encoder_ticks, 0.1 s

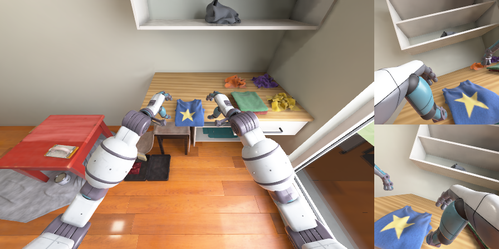R joints 46 26 -17 118 15 -47 34, 787 -128 908, 57 35 -74, 79 0 61, 84, tips 21 6 153, 30 110 155, 6 111 154. L joints 48 26 -21 118 10 -49 39, 789 105 908, 57 -34 -75, -80 -1 -60, 84, tips 21 -6 153, 30 -110 155, 5 -111 155. Torso joints 399. Base. Head 0 46. Camera 228 0 1350, 69 0 -72, 0 -100 0
2567,2341,1853,3394,2216,1511,2430,84,21,6,153,30,110,155,6,111,154,2591,2343,1804,3393,2162,1492,2490,84,21,-6,153,30,-110,155,5,-111,155,399,0,0,2048,2048,2572

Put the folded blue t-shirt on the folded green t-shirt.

2495,2328,1868,3418,2154,1608,2424,90,21,3,153,30,113,155,6,113,154,2518,2325,1820,3417,2084,1581,2490,90,21,-3,153,30,-113,155,5,-113,155,399,0,0,2048,2049,2572
